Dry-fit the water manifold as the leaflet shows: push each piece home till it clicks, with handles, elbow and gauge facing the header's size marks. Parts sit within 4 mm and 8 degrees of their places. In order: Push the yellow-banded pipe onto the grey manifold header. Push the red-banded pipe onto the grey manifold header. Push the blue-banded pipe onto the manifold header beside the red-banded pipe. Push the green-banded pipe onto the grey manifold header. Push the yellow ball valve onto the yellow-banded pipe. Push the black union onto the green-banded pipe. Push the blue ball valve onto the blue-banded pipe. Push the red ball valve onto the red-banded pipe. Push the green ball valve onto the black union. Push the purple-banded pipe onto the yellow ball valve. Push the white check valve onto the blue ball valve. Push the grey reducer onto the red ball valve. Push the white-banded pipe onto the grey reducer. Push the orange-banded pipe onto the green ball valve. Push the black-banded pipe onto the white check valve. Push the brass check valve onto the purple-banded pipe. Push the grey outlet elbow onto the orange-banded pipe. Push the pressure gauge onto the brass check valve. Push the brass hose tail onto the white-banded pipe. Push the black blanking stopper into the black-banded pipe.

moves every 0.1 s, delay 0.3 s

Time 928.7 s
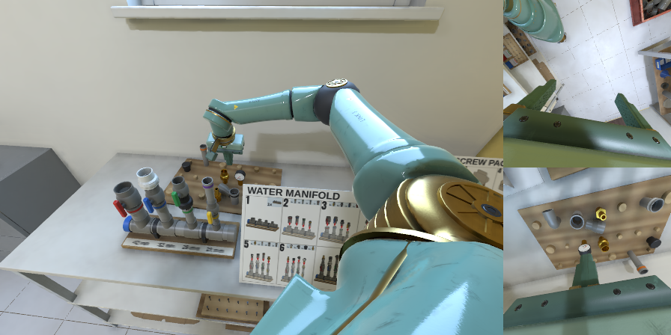C540 R483606388502596527401499513000e551538351 L371531155500600499430499428110e400500217 E454540

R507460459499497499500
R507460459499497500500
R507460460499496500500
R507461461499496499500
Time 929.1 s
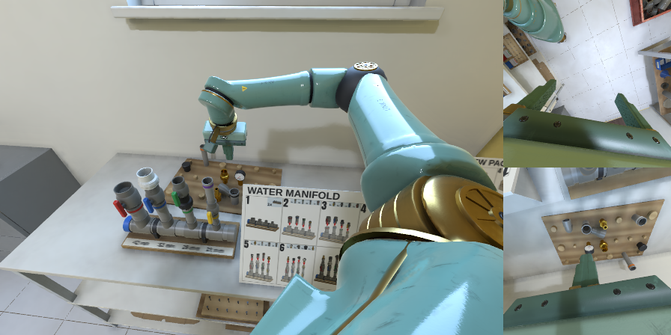C540 R486588371501596527400499507000e558530350 L371531155500600499430499428110e400500217 E454540

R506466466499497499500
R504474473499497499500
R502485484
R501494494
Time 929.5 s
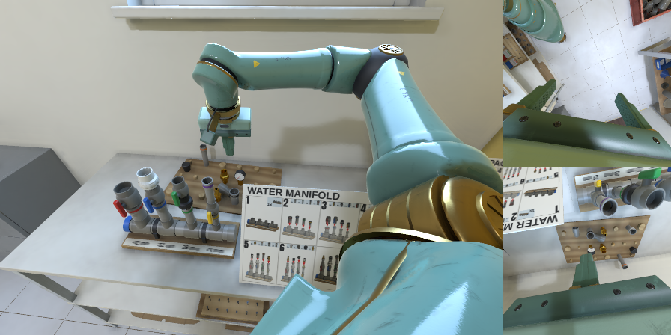C540 R489572355499596527400499502000e561523348 L371531155500600499430499428110e400500217 E454540

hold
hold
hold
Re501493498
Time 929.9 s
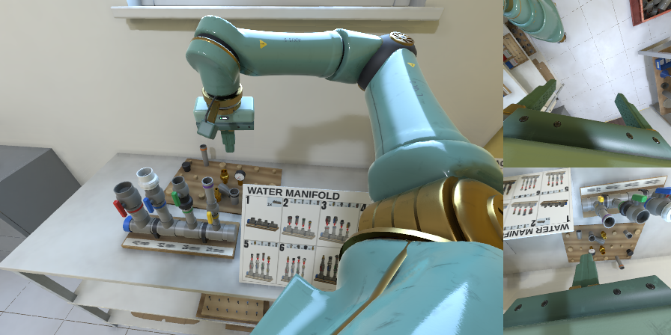C540 R489567349499597526400499499000e561521347 L371531155500600499430499428110e400500217 E454540

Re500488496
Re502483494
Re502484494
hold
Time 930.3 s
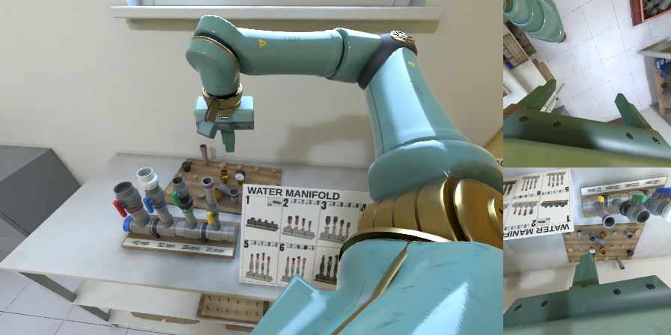C540 R489567349499597526400500500000e561519346 L371531155500600499430499428110e400500217 E454540

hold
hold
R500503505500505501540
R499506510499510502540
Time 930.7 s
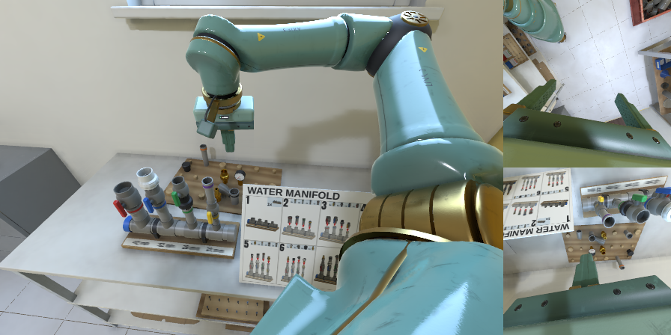C540 R489567349499597526400499499000e561514345 L371531155500600499430499428110e400500217 E454540

R498509514498514503527
R497510517498517503500
R497511519499519503500
R497511519499519503500
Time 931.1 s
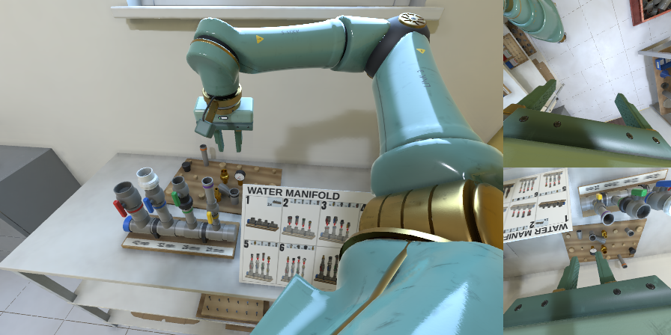C540 R489568352500597525400498509043e561516346 L371531155500600499430499428110e400500217 E454540

R497511518498519504500
R497511518498519504500
R497510519499518504500
R496510519499518503500
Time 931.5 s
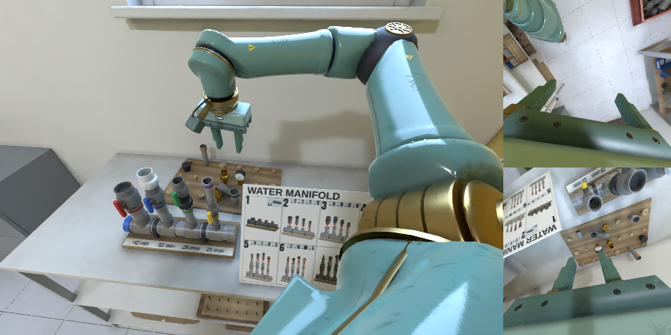C540 R488573360502598522407494536043e558519347 L371531155500600499430499428110e400500217 E454540

R496511518499518503500
R497511518499518504500
R497511519499519504500
R497510519498519504500
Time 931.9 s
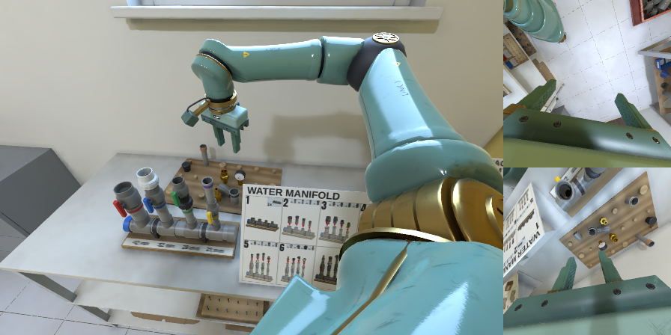C540 R486578368503598518421491560043e556523349 L371531155500600499430499428110e400500217 E454540

R496510518499518503500
R496511518499518503500
R496511518499519504500
R497511519499519504500
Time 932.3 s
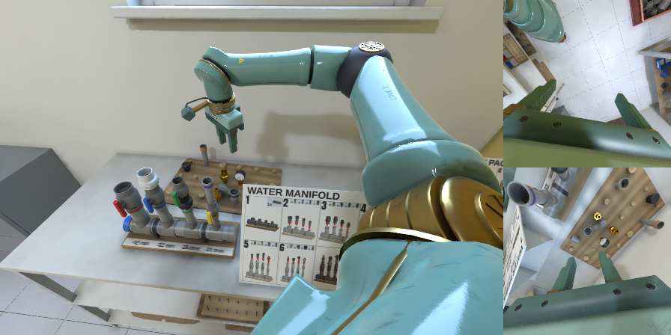C540 R485583377502599514441489580043e552526350 L371531155500600499430499428110e400500216 E454540

R497511519499518504500
R497512518499518504500
R497514515498518503500
R497518513498519503500
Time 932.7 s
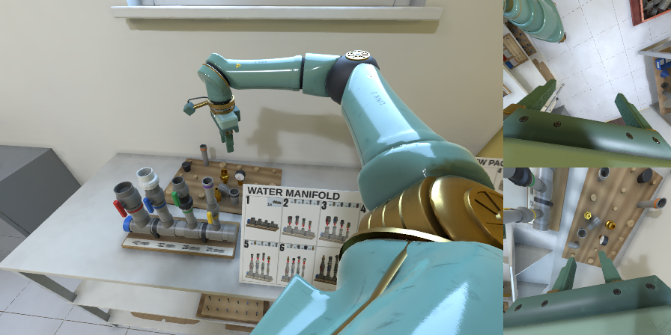C540 R483588385501599512466489593043e549530351 L371531155500600499430499428110e400500217 E454540

R498522510499519504500
R499526507499518504500
R500530503499518504500
R500534500499519504500
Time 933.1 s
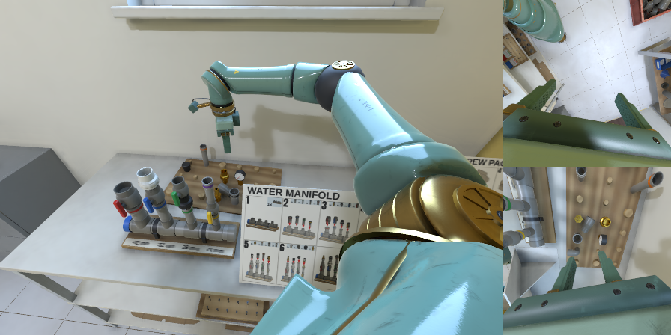C540 R481595391499600508494492599043e545535351 L371531155500600499430499428110e400500217 E454540

R501535499499519503500
R501536499498518503500
R500536499498518504500
R500536499499518504500
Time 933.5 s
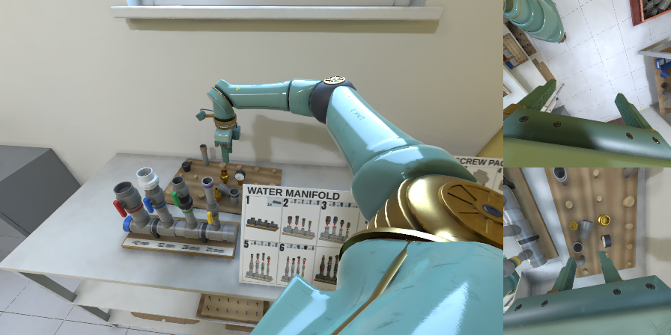C540 R481608392496600507522494597043e545543352 L371531155500600499430499428110e400500217 E454540

R500536499499516503500
R499534499499512503500
R499528500500507502500
R499518501
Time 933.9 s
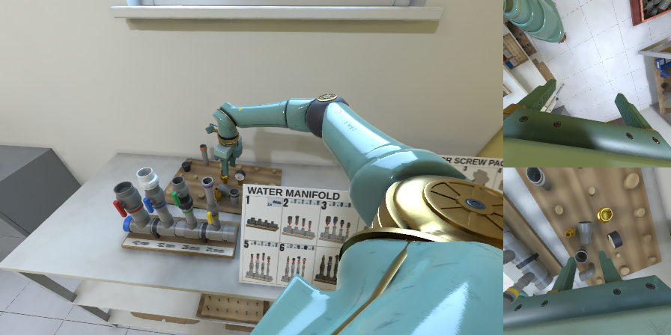C540 R481624392493600506547498588043e543551351 L371531155500600499430499428110e400500216 E454540

R499508500
hold
hold
hold
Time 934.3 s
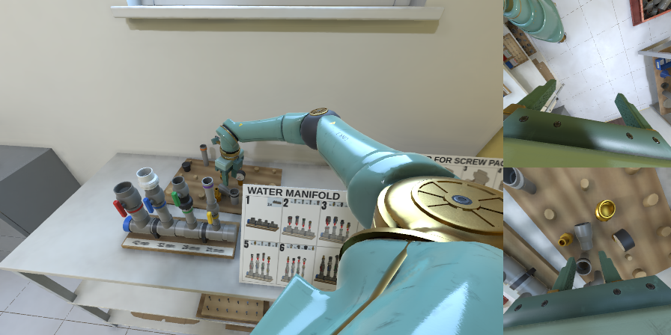C540 R481635392491599506555500584043e541556350 L371531155500600499430499428110e400500216 E454540

R501500500
hold
hold
R501499500
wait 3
R500507500499500499500
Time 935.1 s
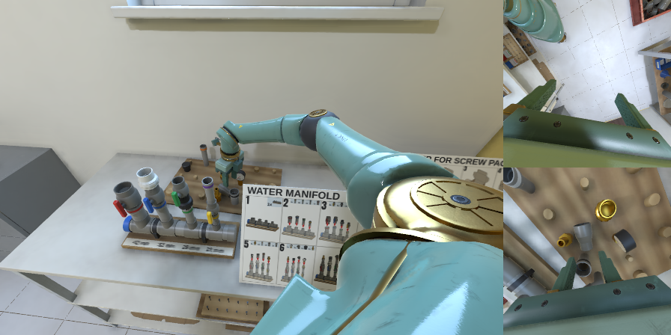C540 R481635393491599506554500584043e542556350 L371531155500600499430499428110e400500217 E454540

R500514500
R499519500499500499500
R499520500
R499521500
R498522500
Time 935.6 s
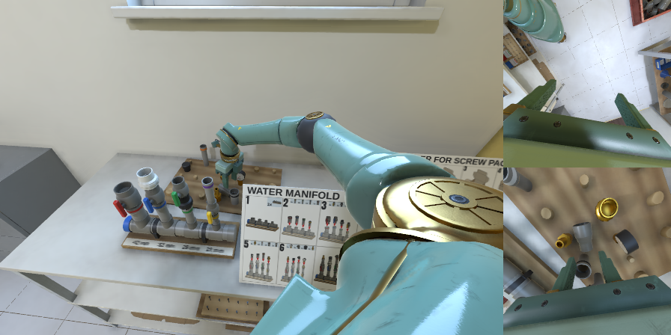C540 R481639393492600505554500584043e539559349 L371531155500600499430499428110e400500217 E454540

R498522501
R498521501
R499517501
R500511500
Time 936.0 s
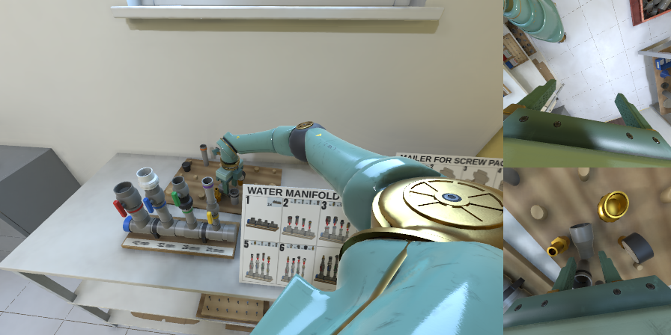C540 R480648393493600504554501584043e534565347 L371531155500600499430499428110e400500217 E454540

R500506500
hold
hold
R501499500500500500460
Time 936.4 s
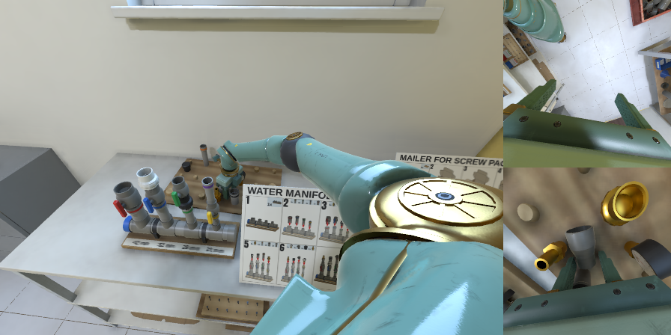C540 R480655393493600504555500584043e530568346 L371531155500600499430499428110e400500217 E454540

R501499500500500500460
R500499500500500500468
hold
R500498499
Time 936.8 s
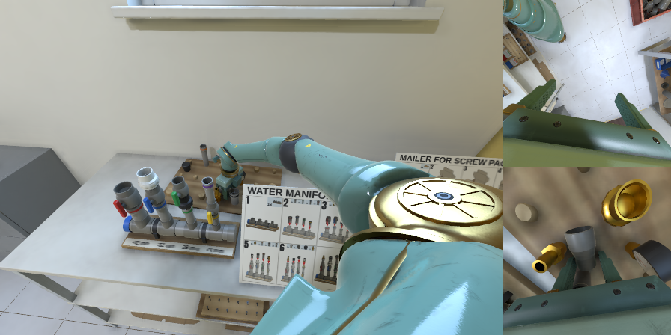C540 R480655393493600504554500584032e530569346 L371531155500600499430499428110e400500217 E454540

R501489499
R502479499
R503471499
R503467498
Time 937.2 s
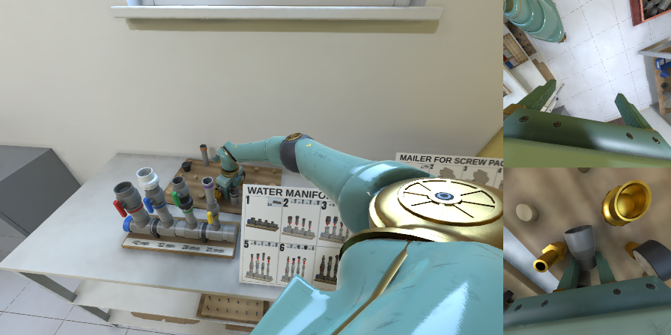C540 R480653393493600505554500584031e532567346 L371531155500600499430499428110e400500216 E454540

R503461498
R504457496499501499500e515472507
R505455491495504499500
R505456485490506498500
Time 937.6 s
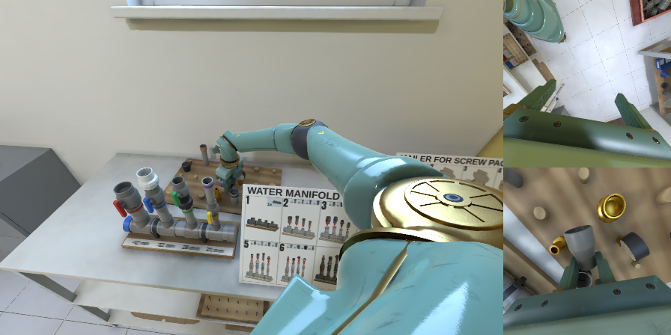C540 R481640393492600505554500584031e539559350 L371531155500600499430499428110e400500216 E454540

R506462480486508498500
R506467478484510497500
R506469476483511497500
R506470476483511497500
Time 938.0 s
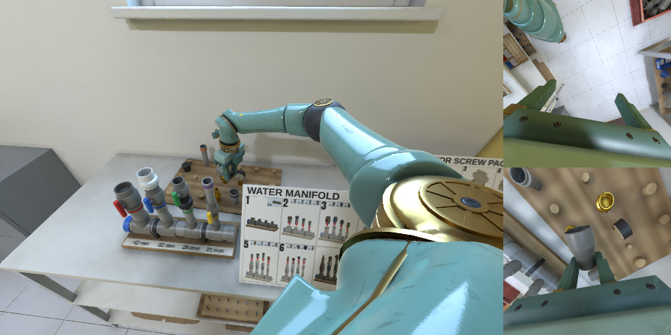C540 R483622387494600494561508579031e544549351 L371531155500600499430499428110e400500217 E454540

R506470476483511497500
R505469476483511497500
R505469476483510497500
R505469476483510497500
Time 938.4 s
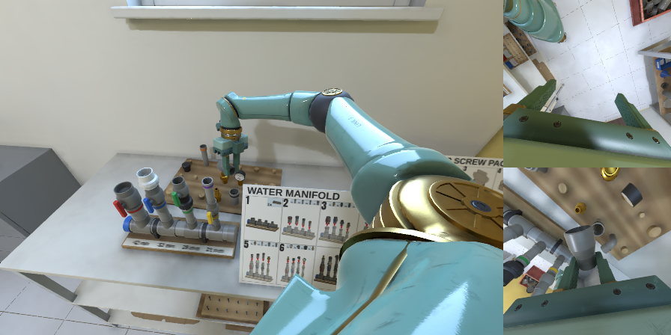C540 R485609377495596471573523564031e546544352 L371531155500600499430499428110e400500217 E454540

R505469476483511498500
R505469476483511498500
R505468477483511497500
R504468477483511497500
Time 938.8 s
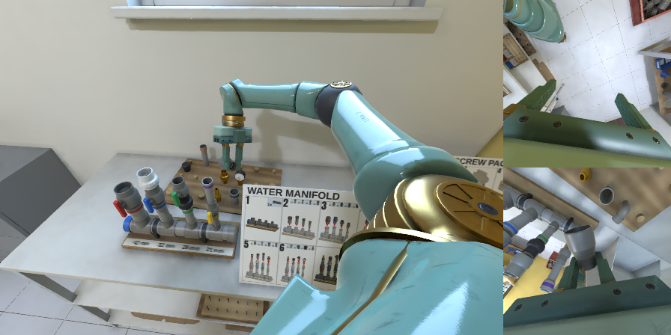C540 R487597367492587451583533546031e549541352 L371531155500600499430499428110e400500217 E454540

R504468477483511497500
R504467477483510498500
R504467477483510498500
R503468478483511498500
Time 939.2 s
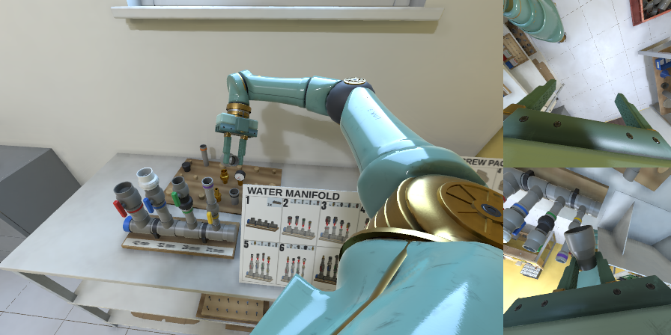C540 R489583357486573433590538523031e555540351 L371531155500600499430499428110e400500217 E454540

R503473482485509498500
R502478486488507498500
R501487492493504499500
hold
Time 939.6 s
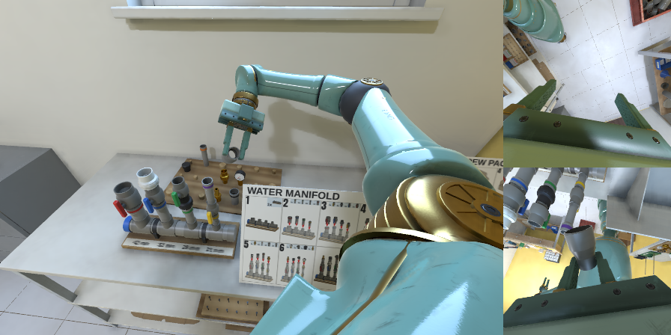C540 R491571349477557421592538501031e562540350 L371531155500600499430499428110e400500217 E454540

hold
hold
hold
hold
B502501501
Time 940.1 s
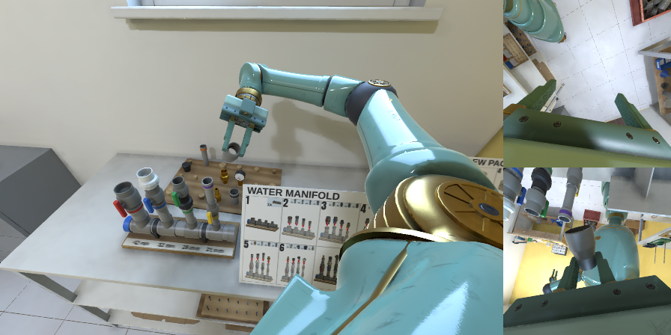C540 R491567347475552418593537496031e563540349 L371531155500600499430499428110e400500217 E454540

B505503502
B508506503
B512509505
R499499499 B516511506
B519513507
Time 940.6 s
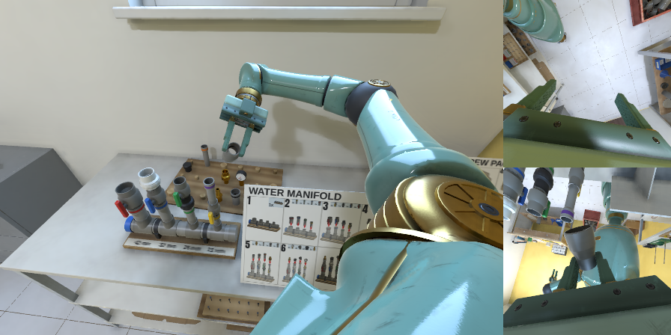C540 R491567347475552418593538496031e563540349 L371531155500600499430499428110e400500216 E454540

B521515509
B523517510
B526518510
B528519511
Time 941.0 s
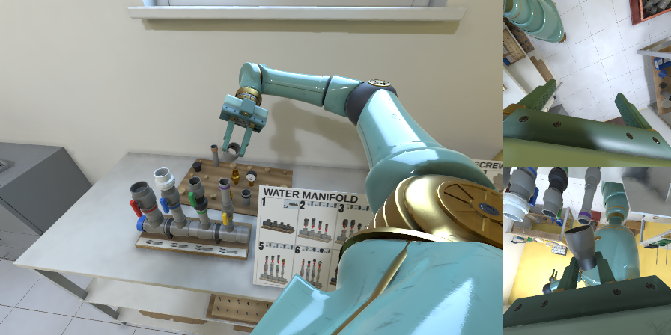C540 R491567347475552418593537496031e563540349 L371531155500600499430499428110e400500216 E454540

B529520512
R500500500 B529521512
B529521512
B529521512
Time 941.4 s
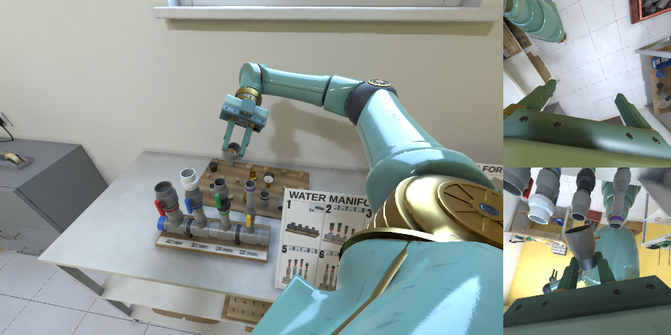C540 R491567347475552418593537496031e563540349 L371531155500600499430499428110e400500216 E454540

B529521511
B528519510
B526518510
B524517510
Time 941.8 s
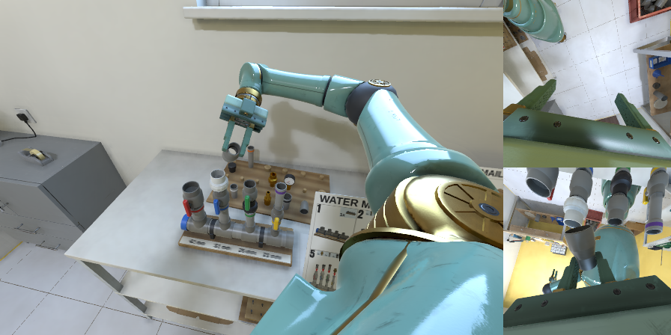C540 R491567347475552418593537496031e564540349 L371531155500600499430499428110e400500217 E454540

B522516509
B519513508
B515511506
B512509505
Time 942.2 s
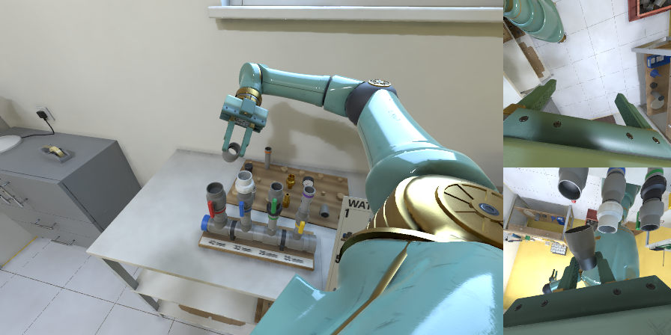C540 R491567347475552418593537496031e564540349 L371531155500600499430499428110e400500217 E454540

B509506504
B506504502
hold
hold
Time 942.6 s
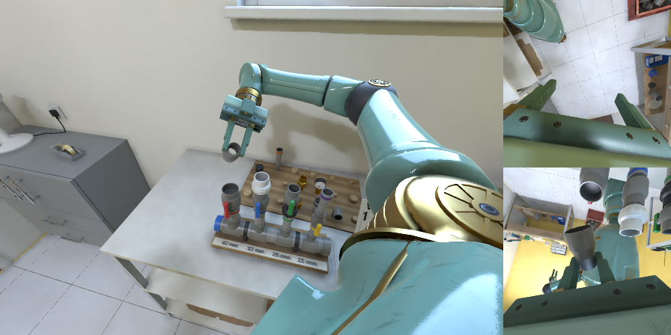C540 R491567347475552418593537496031e564540349 L371531155500600499430500428110e401500217 E454540

hold
R500500499496503499500
R499501499492505499500
R499502499488507498500
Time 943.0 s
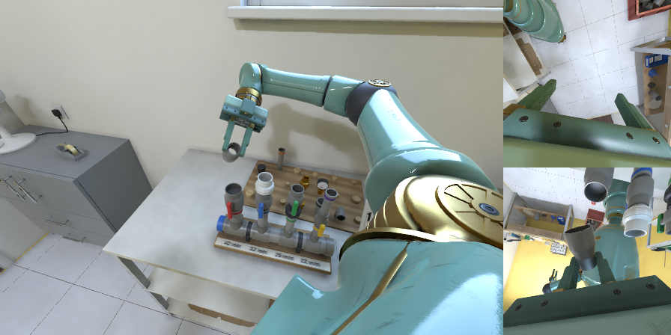C540 R491567347475552418593537496031e563540349 L371531155500600499430499428110e400500217 E454540

R499503498486509498500
R499503498485510497500
R498503498485511497500
R498503499485511498500
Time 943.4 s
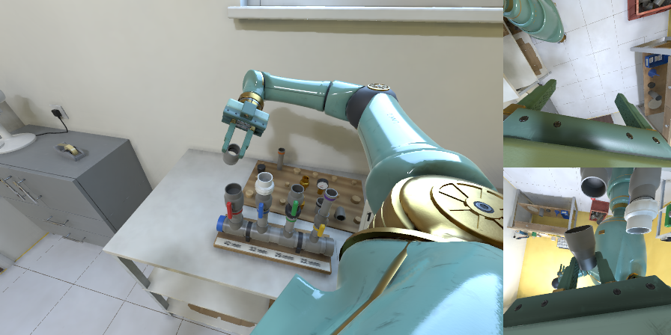C540 R491568346468540414592533481031e565543349 L371531155500600499430499428110e400500217 E454540

R499503499485510498500
R499503499485510497500
R498503500485510497500
R498503500485510498500
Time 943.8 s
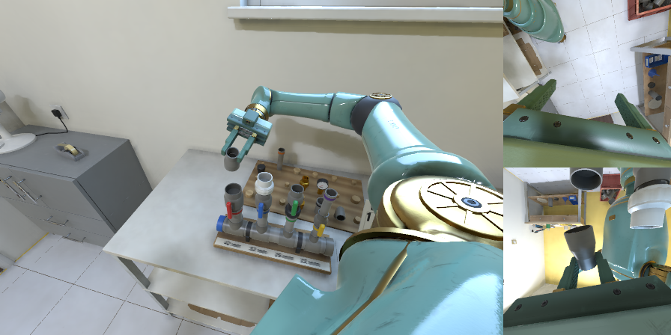C540 R490570346456522413589523461031e569547348 L371531155500600499430499428110e400500217 E454540

R498503500485510498500
R499504500485510497500
R499508500486509497500
R500518500491506499500
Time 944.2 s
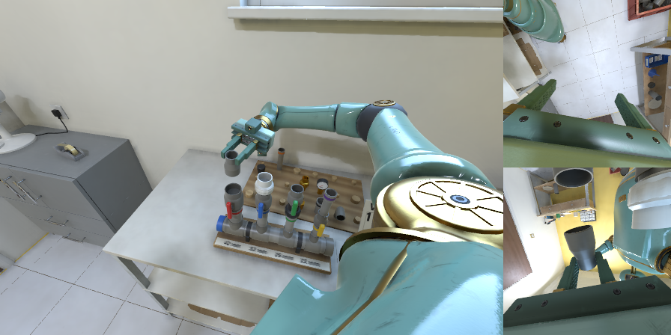C540 R489571346444504417583509445031e572550346 L371531155500600499430499428110e400500217 E454540

R500527500
R500524500
R500515499
R500506499
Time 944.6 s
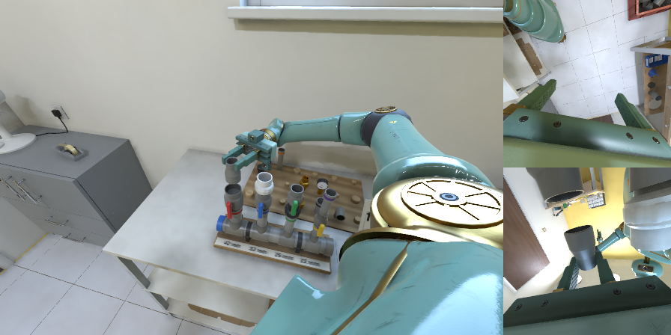C540 R488578346437494423578500437031e573553345 L371531155500600499430499428110e400500217 E454540

hold
hold
hold
hold
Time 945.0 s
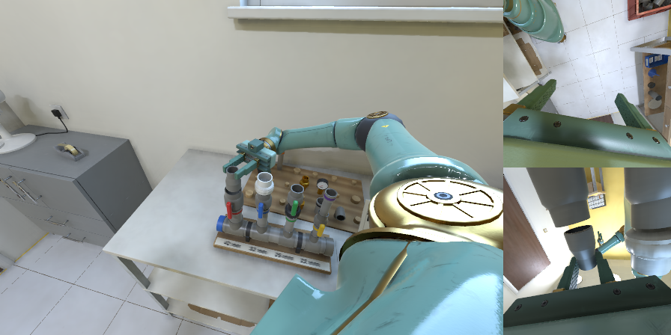C540 R488583346437495422578500437031e572555345 L371531155500600499430499428110e400500217 E454540

hold
hold
R500499500
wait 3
R499504501
R499508502
R499510501
R500510500
R500506500
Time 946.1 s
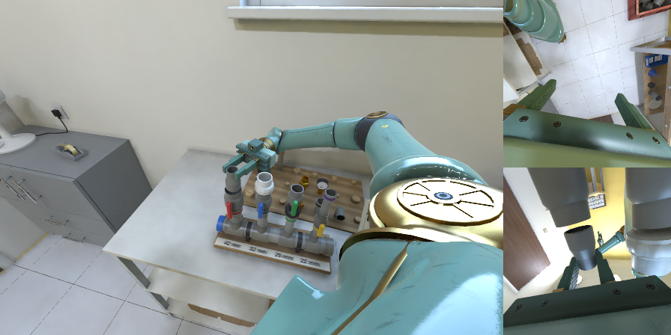C540 R488584347437495422578500437031e571556346 L371531155500600499430499428110e400500217 E454540

hold
hold
R500504499
R501508499
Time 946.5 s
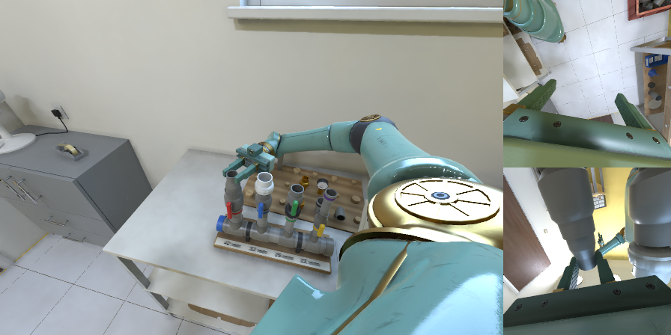C540 R488587347437495422578500437031e570557346 L371531155500600499430499428110e400500217 E454540

R501510500
R500510500
hold
hold
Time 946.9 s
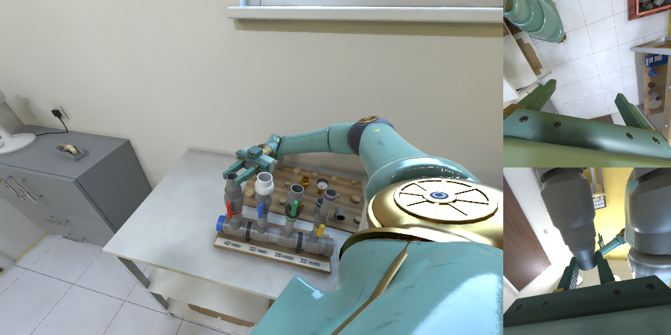C540 R488590347437495422578500437031e569559346 L371531155500600499430499428110e400500217 E454540

hold
R501506500
R501507500
hold
hold
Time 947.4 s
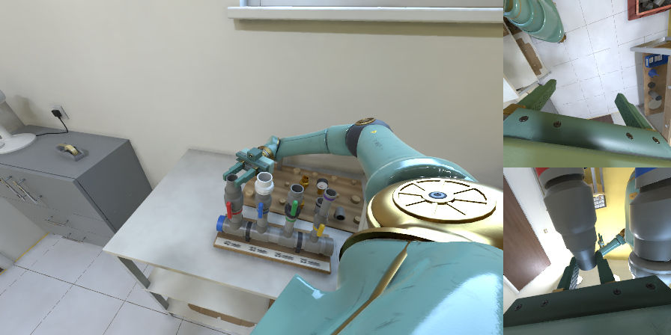C540 R488590347437494423578500437031e568559346 L371531155500600499430499428110e400500217 E454540

R501508500501500498500
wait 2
R500503500
R500499499
R500498499
hold
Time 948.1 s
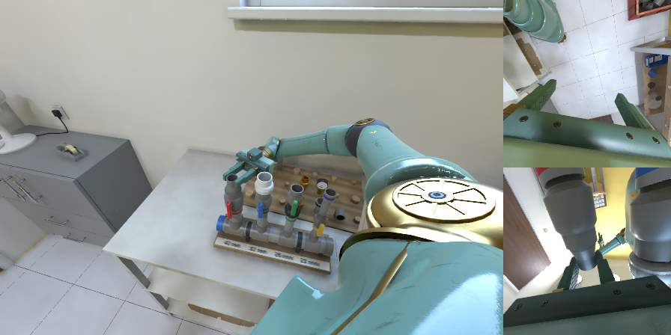C540 R487590347437493423578500437031e568559346 L371531155500600499430500428110e400500217 E454540

hold
R500498500500500499517
hold
hold
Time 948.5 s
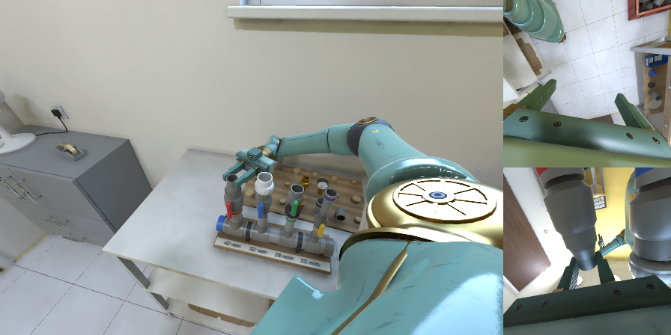C540 R488590346437495422578500437031e569559346 L371531155500600499430499428110e400500216 E454540

hold
R502500501
R508499509
R514499517
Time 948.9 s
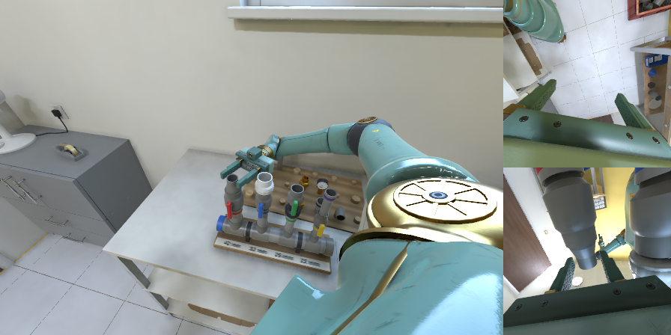C540 R487590347437495422578500437048e569558346 L371531155500600499430499428110e400500217 E454540

R517500521503498500500e491498504
R517501520507495501500
R514502516511491501500
R511504512514489500500
